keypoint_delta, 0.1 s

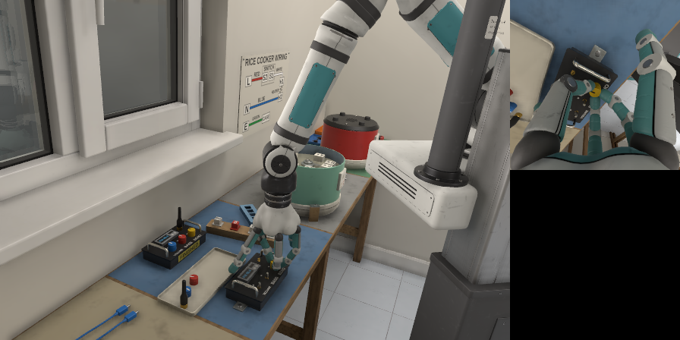R 82 529 772, 5 100 -2, 64 -4 -77, 13, tips 0 -14 145, 89 -29 145, 9 12 145, -8 12 145, -97 -32 142. Base. Camera 579, 2 37 93, 100 -7 0

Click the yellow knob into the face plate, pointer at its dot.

R500504500508499491492500510t500526481i500500500m485479482r514479483l497500498 B500500500
